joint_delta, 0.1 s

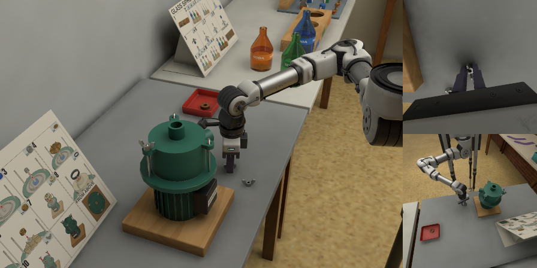R joints 73 88 -101 124 -99 82 31, 629 -79 14, 1 -1 -100, 35 -94 1, 15. Torso joints 593. Base. Camera 296 899 845, 33 -75 -57, -92 -39 -1

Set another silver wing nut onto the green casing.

R501503505502506503500485
